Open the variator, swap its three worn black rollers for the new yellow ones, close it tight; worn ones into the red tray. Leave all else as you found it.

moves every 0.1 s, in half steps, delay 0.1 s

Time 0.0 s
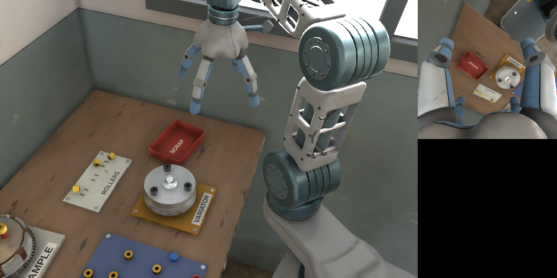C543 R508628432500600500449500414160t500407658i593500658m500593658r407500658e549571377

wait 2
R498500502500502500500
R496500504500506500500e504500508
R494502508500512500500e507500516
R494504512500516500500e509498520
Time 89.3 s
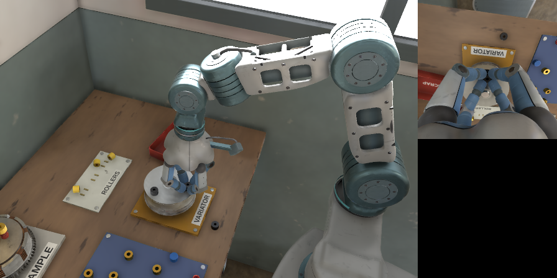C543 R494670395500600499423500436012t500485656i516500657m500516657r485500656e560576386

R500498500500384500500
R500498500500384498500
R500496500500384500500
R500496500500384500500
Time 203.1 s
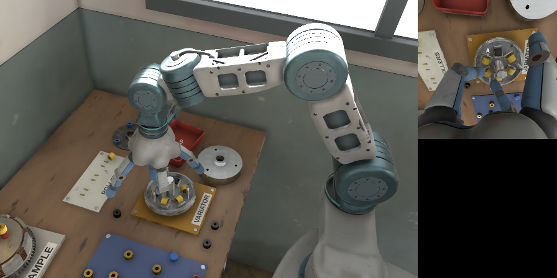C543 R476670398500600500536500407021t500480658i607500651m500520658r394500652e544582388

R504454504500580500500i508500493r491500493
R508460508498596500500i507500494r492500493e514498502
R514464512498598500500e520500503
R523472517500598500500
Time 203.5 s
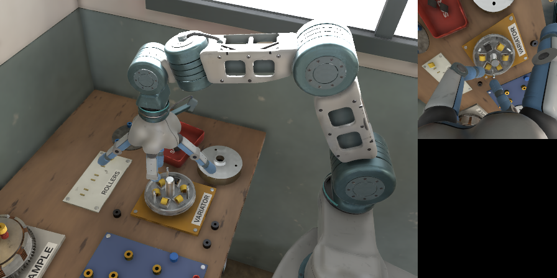C543 R477661398500600500487500401021t500480658i620500641m500520658r380500642e547580388

R527482521500598498500i502500498r498500498
R529500523500598500500i501500499
R529514523500598500500
R525528517498598500500
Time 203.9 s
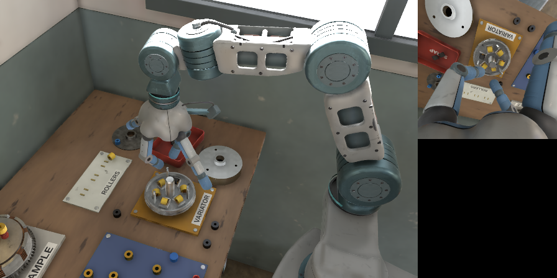C543 R482657402500600500425500434021t500480658i624500638m500520658r376500639e552579388

R518534513498596500500
R510534508500584500500
R504528504500568500500e500510500
R502516502500540500500
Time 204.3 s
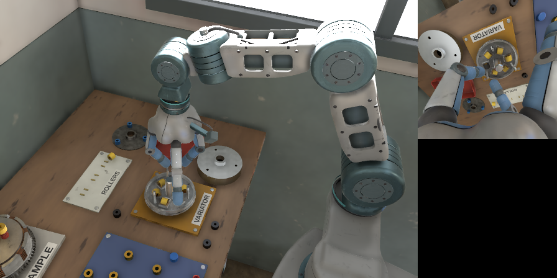C543 R487664405500600500400500501021t500480658i624500638m500520658r376500638e554580389

R502506500500516500500
hold
hold
hold
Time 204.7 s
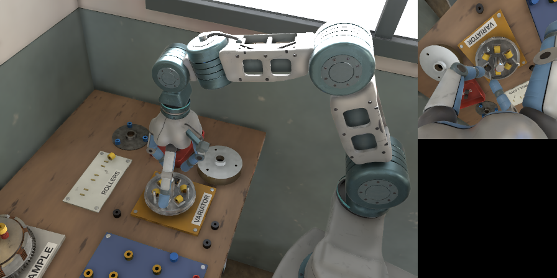C543 R487665405500600500401500513021t500480658i624500638m500520658r376500638e554580389

R500514500
R500532500
R500544500
R500546500
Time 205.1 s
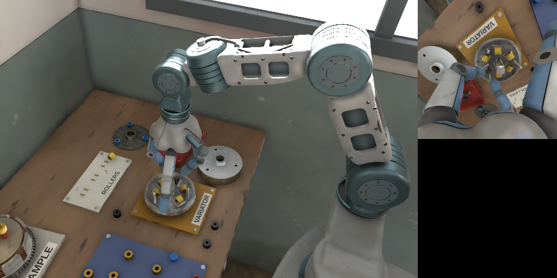C543 R487670405500600500401500513021t500480658i624500638m500520658r376500638e553581389

R500536500
R500526500
R500518500
R500516500
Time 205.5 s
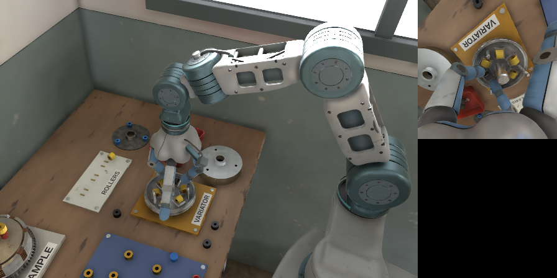C543 R487677405500600500401500513021t500480658i624500638m500520658r376500638e551582390

Rm500501500
hold
hold
Rt500502500m500502501
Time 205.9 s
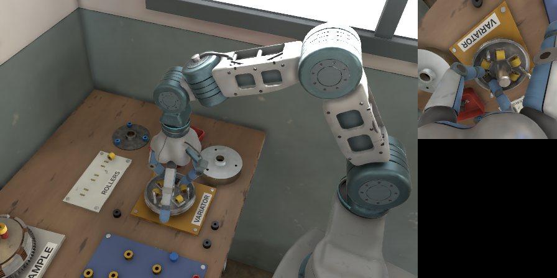C543 R487678405500600500401500513020t500480658i624500638m500519657r376500638e551583390

Rt500505500
Rt500505500m500501501
R498502502t500506500
Rt500501499i499500500m500498499
Rt500503497i496500504m500494497r505500504
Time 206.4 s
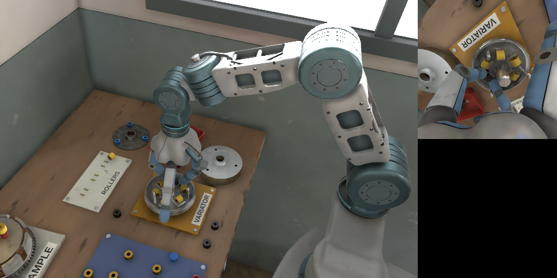C543 R487678406500600500401500513013t500486658i624500638m500518657r376500638e550583390

R500500500t500503497i493500506m500494497r507500506
R500498500t500503499m500496499
R500492500t500501500i493500505m500498500r507500505
R498488500i494500504r507500505
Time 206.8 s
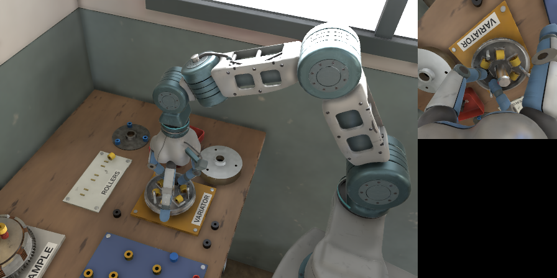C543 R486678405500600500401500513012t500486656i618500643m500517656r382500643e550583390

R498484498i494500504m500497499
R500476498
R500468500
R500454502500494500500
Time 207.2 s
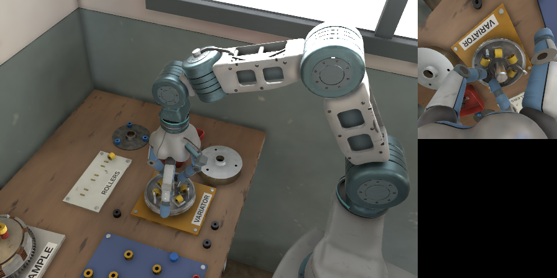C543 R486673405500600500401500513012t500486657i612500647m500517657r388500648e552582389

R500442506500484500500
R501444524500464500500
R504460550500440500500
R505480576500420498500m500496498e495510528
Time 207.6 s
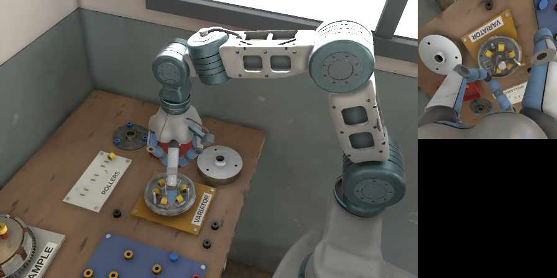C543 R486663409500600500400500495012t500486657i612500648m500517657r388500648e554580390

R507496590500408498500t500502499i498500501m500495498r502500501e489518534
R507512596500402500500t500503499i497500502r503500502e489522538
R507522596500400500500i496500503m500494497r505500503
R507534592502400500500i496500503r505500503
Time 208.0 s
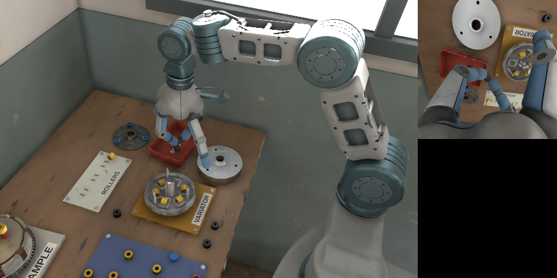C543 R488664430500600499431500428011t500486657i609500649m500516657r391500649e551584399

R505542586502400500500t500504498i495500503r505500503
R505556576502402502500i495500503r505500503
R504568562502404502500
R503570540502424500500e485538526
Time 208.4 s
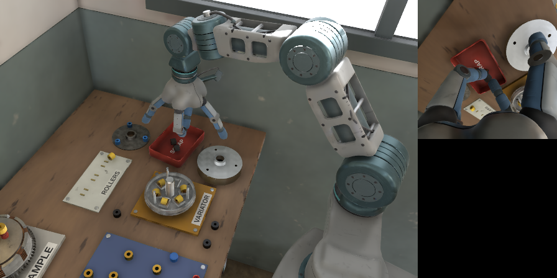C543 R490675446500600499494499400011t500486657i604500653m500516656r396500652e547590408

R499560518502452500500e490530514
R500546502502478500500
R500530498
R500516500
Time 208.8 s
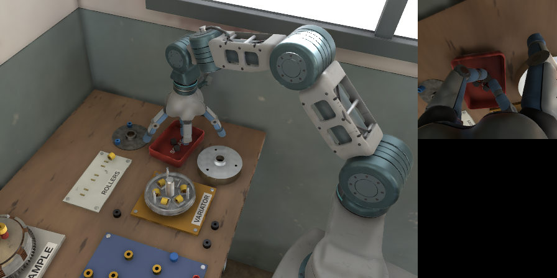C543 R490684448501600500517500401011t500486657i603500653m500516656r397500653e545594410

R500506500
hold
hold
Rt500502499i499500500m500496498
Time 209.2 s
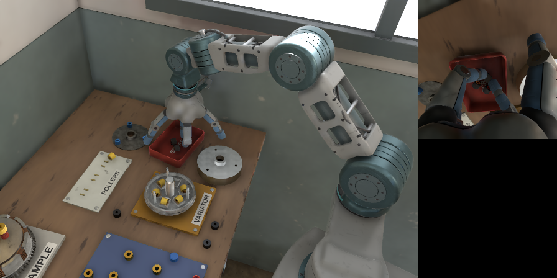C543 R490685448500600500517500401011t500486657i603500653m500516656r397500653e545595410

Rt500501500i499500500m500499500
Rt500499500i501500500m500501500
Rt500497500i501500500m500504500
hold
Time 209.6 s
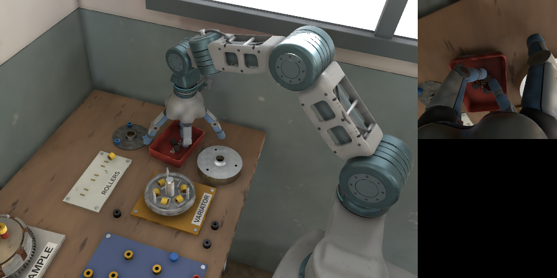C543 R490685448500600500516500401013t500485657i603500653m500517657r397500653e545595410

Rt500498500
Rt500497500i507500495m500501500r492500495
Rt500497501i513500491m500501501r487500492
R500496500t500497500i514500490r486500491
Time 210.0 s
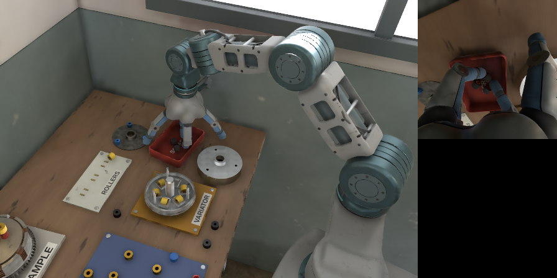C543 R490685448500600500517500401020t500481657i609500650m500520656r391500650e545595410

R500482500i514500490r488500492
R494470498500502500500t500499500i510500493r490500492
R474466491500508500500
R451470482500516500500i503500497r496500496
